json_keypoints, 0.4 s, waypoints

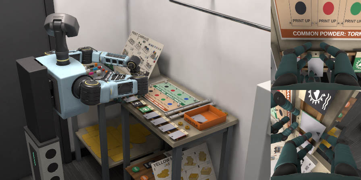R 464 118 13, 53 20 -82, -77 -29 -57, 19, tips 18 -17 131, 19 18 131, -19 18 131, -19 -17 131. L 564 89 25, 17 -2 -99, -7 -100 0, 19, tips 19 18 131, 19 -18 131, -19 -19 131, -19 18 131. Base. Camera -569 -1525 1018, 51 74 -44, 82 -57 -2
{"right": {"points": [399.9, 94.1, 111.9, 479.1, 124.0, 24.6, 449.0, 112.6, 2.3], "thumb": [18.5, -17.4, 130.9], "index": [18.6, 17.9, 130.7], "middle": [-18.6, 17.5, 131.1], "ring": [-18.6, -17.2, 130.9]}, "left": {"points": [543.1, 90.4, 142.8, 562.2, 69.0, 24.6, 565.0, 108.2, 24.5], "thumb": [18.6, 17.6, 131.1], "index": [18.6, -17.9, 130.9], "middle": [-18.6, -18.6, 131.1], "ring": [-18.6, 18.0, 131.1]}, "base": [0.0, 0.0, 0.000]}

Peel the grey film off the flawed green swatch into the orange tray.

{"right": {"points": [399.6, 91.3, 113.9, 473.1, 118.9, 22.4, 454.3, 111.8, 8.4], "thumb": [18.5, -8.7, 130.9], "index": [18.6, 11.1, 130.6], "middle": [-18.6, 9.0, 131.1], "ring": [-18.6, -8.8, 130.9]}, "left": {"points": [542.4, 91.0, 137.9, 561.8, 69.7, 19.8, 564.7, 108.6, 19.7], "thumb": [18.6, 17.8, 131.2], "index": [18.6, -17.6, 131.0], "middle": [-18.6, -17.6, 131.8], "ring": [-18.6, 18.5, 130.8]}, "base": [0.0, -0.1, 0.000]}
